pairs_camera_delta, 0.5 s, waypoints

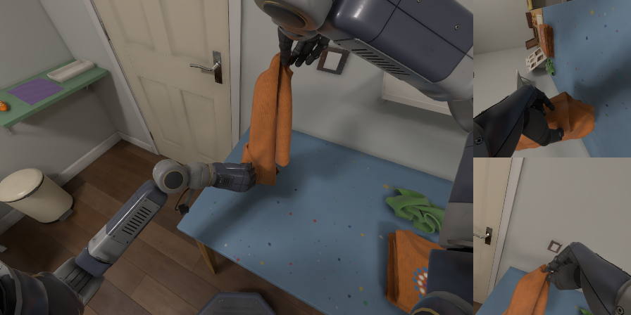R 96 -197 390, -3 26 96, 53 -81 24, 0, tips 13 41 125, 23 52 126, 3 47 125, -12 47 122, -28 49 109. L 27 46 614, 39 -24 89, -89 -36 29, 27, tips 15 -15 125, 15 -70 125, 6 -43 74, -10 -40 66, -21 -39 60. Base. Camera 1459, 0 -64 -77

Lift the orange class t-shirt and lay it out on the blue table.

R: position x=+0 y=+0 z=+0 thumb thumb_x=+8 thumb_y=+38 thumb_z=-21 index index_x=-4 index_y=-23 index_z=-10 middle middle_x=+2 middle_y=-10 middle_z=-6 ring ring_x=+0 ring_y=+0 ring_z=+0 little little_x=+0 little_y=+1 little_z=+0 | L: grip=-13 thumb thumb_x=+0 thumb_y=-10 thumb_z=+0 index index_x=+0 index_y=+8 index_z=+0 middle middle_x=+0 middle_y=+0 middle_z=+0 ring ring_x=+0 ring_y=+0 ring_z=+0 little little_x=+0 little_y=+0 little_z=+0
